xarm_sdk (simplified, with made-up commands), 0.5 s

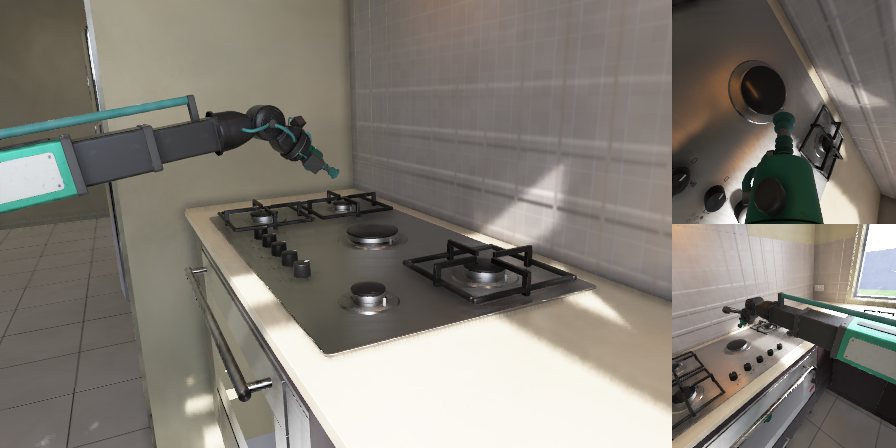R 678 -531 168, 61 -51 -61, 16 -68 72, 40. Camera -312 -927 336, 90 36 -25, 36 -93 -4
arm.set_servo_cartesian([678.4, -531.0, 167.6, 130.3, -19.4, 34.5])
arm.set_gripper_position(850)

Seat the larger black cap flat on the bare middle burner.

finish()
